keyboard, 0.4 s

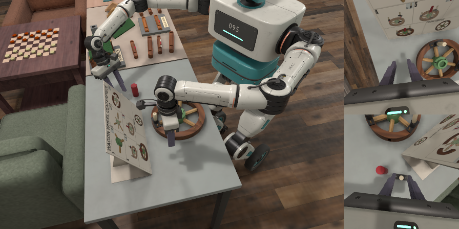R -293 834 846, 25 95 -19, -59 0 -80, 43. L -44 766 523, -1 100 -1, -19 0 98, 39. Base. Camera 910, -4 77 64, 100 5 0

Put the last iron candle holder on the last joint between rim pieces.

R> f30
